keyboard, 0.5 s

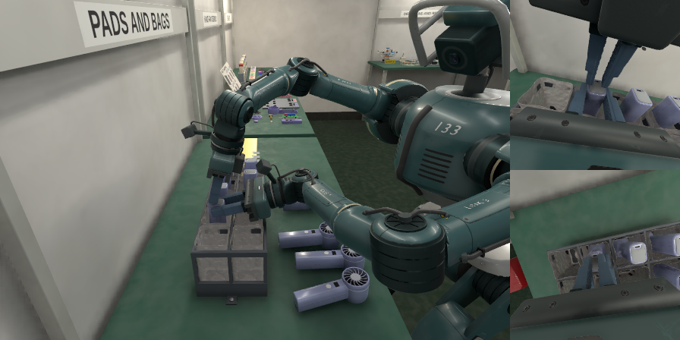R -100 362 592, -27 96 1, 1 0 100, 13. L -95 393 593, -97 25 1, 1 0 100, 29. Base. Camera 1351, -1 45 89, 100 2 0

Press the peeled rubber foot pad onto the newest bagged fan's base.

R> a1 f9 w1 L> x9
